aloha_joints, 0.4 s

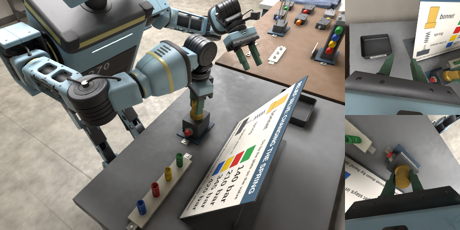R joints 119 2 -83 80 -89 98 -165, 487 57 113, -1 -1 -100, -89 45 0, 34. L joints 71 54 -20 125 -122 83 27, 550 287 190, 72 -24 -65, -32 -95 0, 44. Torso joints 392. Base. Camera 837 -422 646, -50 52 -69, 74 67 -4
[1.234, 0.946, -0.351, 2.185, -2.137, 1.452, 0.464, 0.40, 2.083, 0.032, -1.454, 1.404, -1.562, 1.706, -2.874, 0.31, 0.392, 0.000, 0.000, 0.000]

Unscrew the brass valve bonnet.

[1.234, 0.946, -0.352, 2.186, -2.138, 1.452, 0.464, 0.40, 2.082, 0.028, -1.451, 1.391, -1.558, 1.703, -2.873, 0.42, 0.392, 0.000, 0.000, 0.000]
